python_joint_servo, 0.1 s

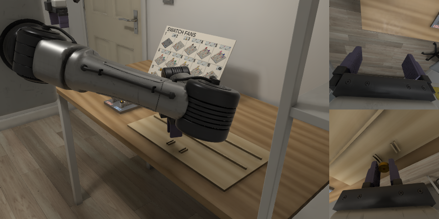R joints 71 64 -91 127 -107 81 -90, 387 -279 67, 0 0 -100, -43 -90 0, 23. L joints 15 107 -5 126 110 -89 33, 332 443 304, 0 0 -100, 0 -100 0, 94. Torso joints 382. Base. Camera -146 -890 538, 56 70 -44, 78 -63 0
right.servo_j([1.246, 1.111, -1.580, 2.220, -1.872, 1.421, -1.569])
right.gripper.move(0.023)
left.servo_j([0.270, 1.868, -0.088, 2.196, 1.914, -1.556, 0.569])
left.gripper.move(0.094)
torso.move(0.382)
base.move(0.000, 0.000, 0.000)

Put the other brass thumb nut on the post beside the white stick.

right.servo_j([1.272, 0.921, -1.604, 2.211, -1.881, 1.463, -1.749])
right.gripper.move(0.000)
left.servo_j([0.274, 1.869, -0.089, 2.194, 1.916, -1.558, 0.567])
